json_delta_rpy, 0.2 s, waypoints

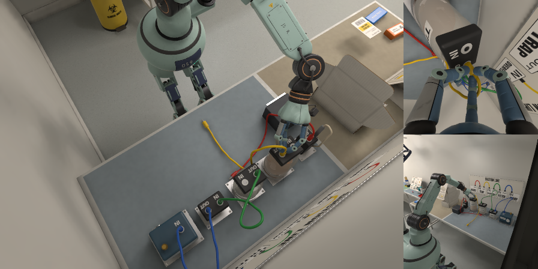R 675 -34 212, 49 -52 -70, 60 -39 70, 11, tips 0 -11 144, 8 9 146, -12 12 146. Base. Camera 785 -415 991, -35 22 -91, 57 82 -2

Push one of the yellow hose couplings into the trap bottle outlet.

{"arm": {"position": {"x": 0.4, "y": -1.4, "z": -10.1}, "rotation": {"roll": 0.4, "pitch": 0.9, "yaw": -0.1}, "grip": 0.00, "thumb": {"thumb_x": 0.0, "thumb_y": -0.1, "thumb_z": -0.7}, "index": {"index_x": -6.0, "index_y": -8.2, "index_z": -3.6}, "middle": {"middle_x": 7.6, "middle_y": -8.6, "middle_z": -3.8}}, "base": {"forward": 0.1, "left": -0.1, "turn_left": 0.0}}
